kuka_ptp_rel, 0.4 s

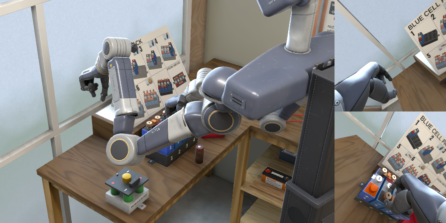R joints -7 34 -43 95 3 -89 35, 476 60 148, 0 0 -100, 96 28 0, 11, tips 16 30 124, 16 66 125, 7 45 64, -10 42 58, -22 42 52. L joints 45 63 -38 96 33 -105 24, 547 334 324, 0 0 -100, -97 -26 0, 14, tips 15 -26 125, 15 -67 125, 6 -44 74, -10 -40 66, -22 -39 59. Torso joints 632. Base. Camera -666 954 1085, 68 -51 -52, -60 -80 1

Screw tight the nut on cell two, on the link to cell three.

R: GRIP(2.9)
R: SET_thumb({thumb_x -13.0, thumb_y 8.4, thumb_z 0.0})
R: SET_index({index_x 13.8, index_y -8.4, index_z 0.0})
R: SET_middle({middle_x 0.0, middle_y -0.1, middle_z 1.7})
R: SET_ring({ring_x 0.1, ring_y -0.1, ring_z 2.2})
R: SET_little({little_x 0.2, little_y 0.0, little_z 2.3})
